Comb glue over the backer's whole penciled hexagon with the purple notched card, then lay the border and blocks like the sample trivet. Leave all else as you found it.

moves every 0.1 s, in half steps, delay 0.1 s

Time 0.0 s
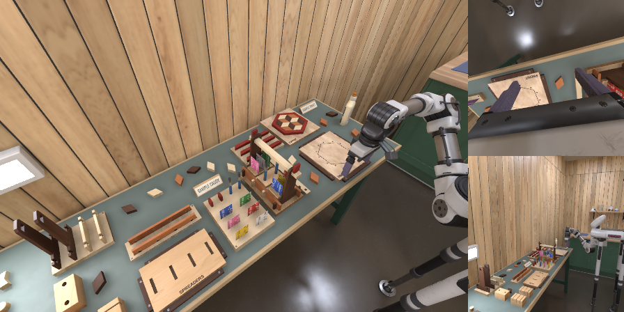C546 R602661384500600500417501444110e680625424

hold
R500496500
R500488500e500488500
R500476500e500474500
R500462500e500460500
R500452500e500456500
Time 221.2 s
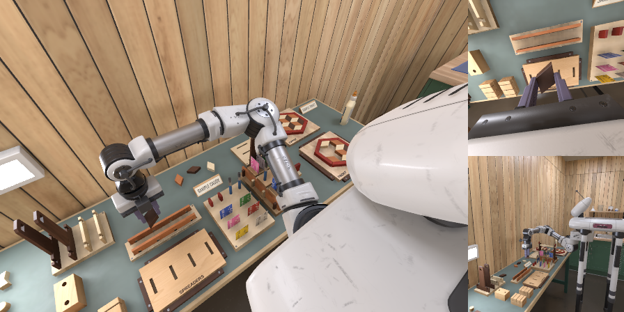C546 R438644333499600500579501562033e518593376

R630460574e645504520
R630462574e647516512
R630466574e649514498
R632470574e651510482
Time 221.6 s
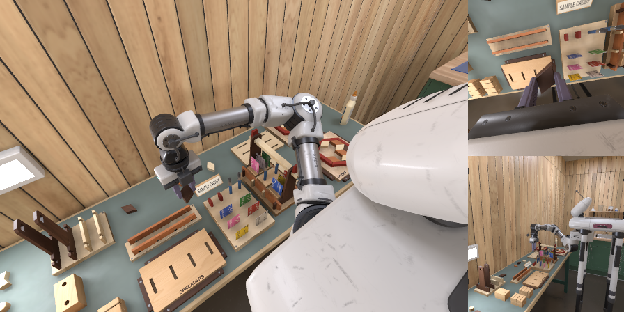C546 R466636350499600501579500561033e547594378

R634472575
R633474577498502498500
R633478577e637518449
R633482577e638498427
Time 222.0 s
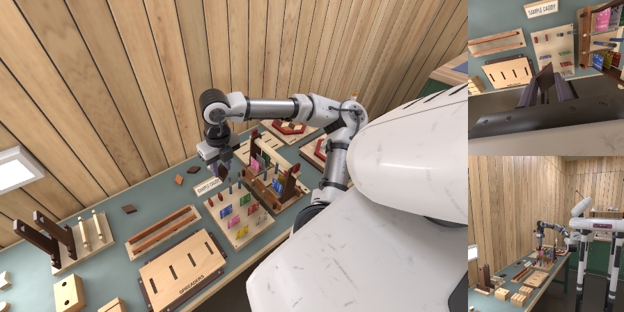C546 R489632363500600500580500561033e576598371

R633484577e629484410
R633488577500502500500e611490409
R633492577e595490407
R634496575e579502416
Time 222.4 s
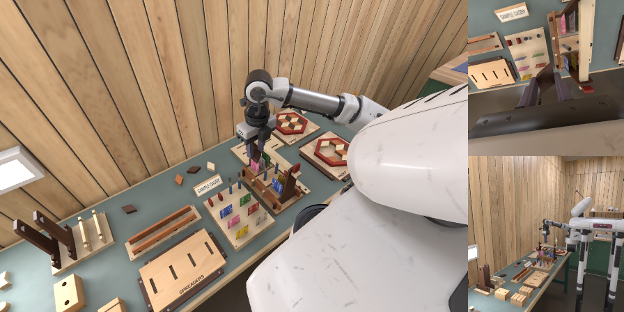C546 R515629378500600500580501560033e599596354

R634500575e564494417
R634506575e553506433
R633510577502502498500e541500439
R632516574e531500449
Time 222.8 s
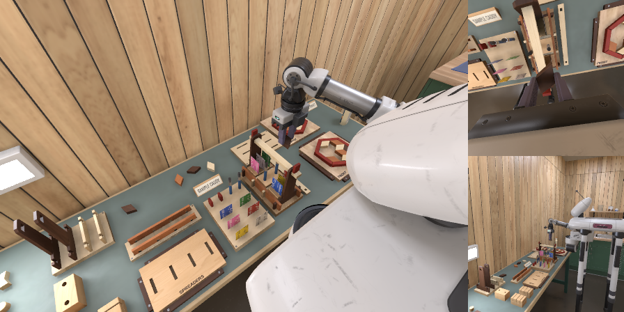C546 R541630393499600500580501560033e610597339

R632520574e524508462
R630526574
R630536574
R626546573e508510493
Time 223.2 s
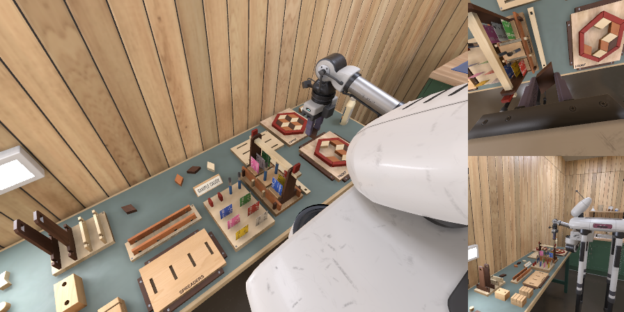C546 R567635408499600500580500559033e614600334

R624556571500502498500e502506502
R618566570
R611580566
R601594562
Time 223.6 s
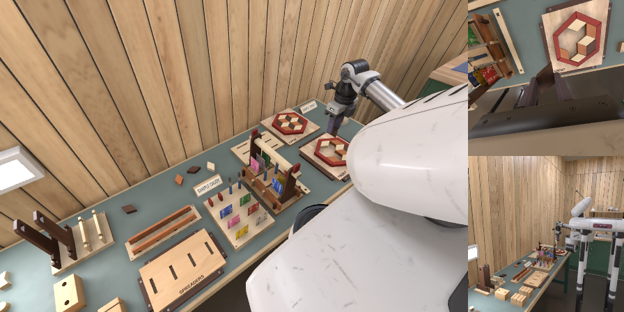C546 R591647422500600500581500559033e615605336

R591608556
R572622546
R556632536
R534626525
